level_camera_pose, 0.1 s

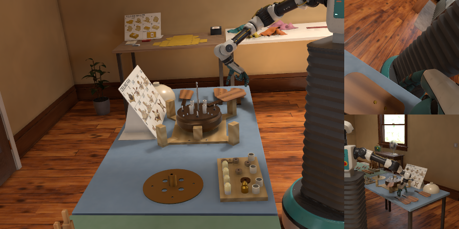R 321 680 2055, -12 99 2, 98 12 -17, 93, tips 15 -7 124, 24 100 125, 6 101 125, -10 40 66, -21 39 59. Base. Camera 1524, -4 38 92, 100 9 0
R580670764488599502598512483093t500500500i500500500m500500500r500500500l500500500 B500500500

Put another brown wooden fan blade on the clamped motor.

R581672764489599501598511486093t500499500r500500499
